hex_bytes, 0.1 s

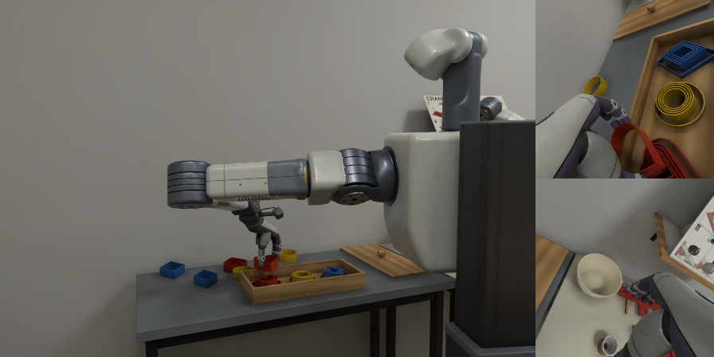R 654 140 1361, 0 100 0, -6 0 100, 96, tips 15 -12 123, 21 106 124, 4 106 125, -13 107 122, -28 104 102. L -5 387 1228, 0 100 1, -52 1 -86, 65, tips 15 -2 124, 24 -83 126, 6 -83 125, -9 -41 57, -21 -41 52. Base. Camera 1281, 0 11 99, 100 3 0

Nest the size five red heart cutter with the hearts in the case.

80080080080080080000080080080080080080080080080080080080080080080081B83A803800800800780800800800800800800800800800800800800800800800800800800
